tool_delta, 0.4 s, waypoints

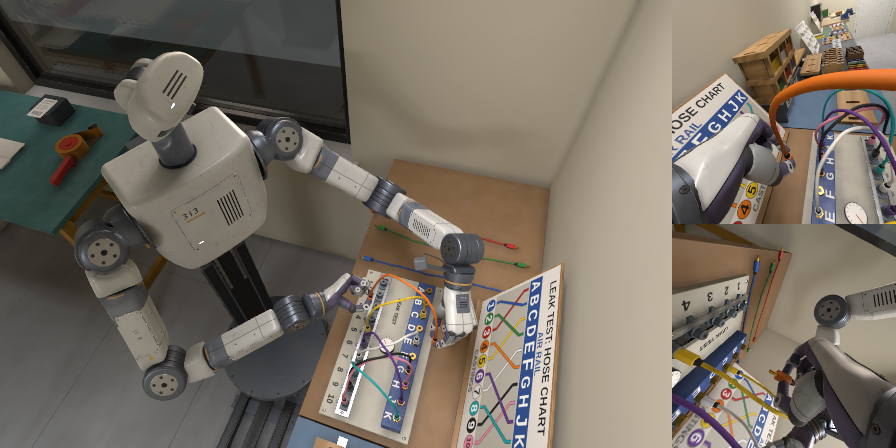R 14 1039 510, 94 27 -19, 19 1 98, 2, tips 17 35 105, 19 57 108, 6 46 62, -10 44 56, -22 42 51. L 151 998 382, -35 92 -17, -23 9 97, 2, tips 16 -35 124, 16 -59 125, 7 -45 62, -10 -43 56, -22 -42 51. Base. Camera 1203, -7 81 58, 100 8 0

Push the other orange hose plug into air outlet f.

R513501503513500504498t502512494i503487492m500500500r500500500l500500500 L499502510492502519499t503481493i503518493m500500500r500500500l500500500 B500500500
